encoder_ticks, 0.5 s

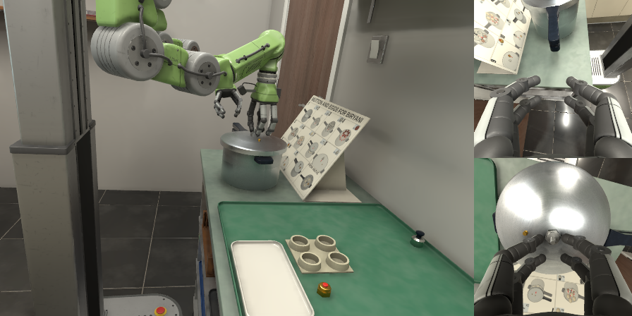R joints -39 -2 67 46 122 145 59, 442 92 173, 0 0 -100, -20 98 0, 27, tips 19 -21 147, 18 22 147, -18 20 146, -18 -20 146. L joints 55 9 65 16 107 -163 26, 403 444 152, 12 -66 -74, -99 -2 -14, 40, tips 18 28 147, 18 -28 147, -18 -28 146, -18 28 146. Torso joints 807. Base. Camera 163 -843 409, 21 92 -33, 98 -19 10
1608,2030,2809,2572,3441,3694,2724,27,19,-21,147,18,22,147,-18,20,146,-18,-20,146,2669,2150,2793,2225,3262,188,2341,40,18,28,147,18,-28,147,-18,-28,146,-18,28,146,807,0,0,2048

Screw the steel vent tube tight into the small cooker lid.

1580,1995,2920,2451,3503,3610,2059,27,19,-22,147,18,21,147,-18,21,146,-18,-21,146,2669,2150,2793,2225,3262,188,2341,40,18,28,147,18,-28,147,-18,-28,146,-18,28,146,807,0,0,2048
